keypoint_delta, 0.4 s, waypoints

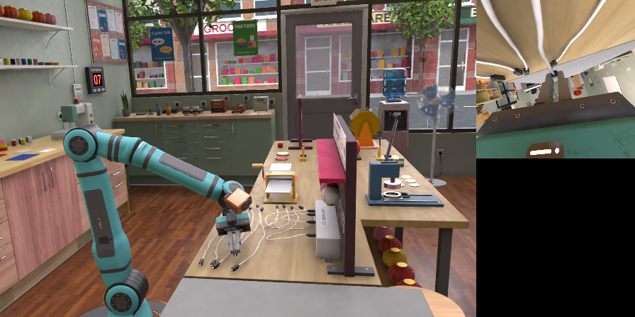R -35 564 1213, 5 54 -84, 99 -13 -3, 10. Camera 611, -1 22 98, 100 4 0

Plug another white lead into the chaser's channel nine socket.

R476472494593472497570467510
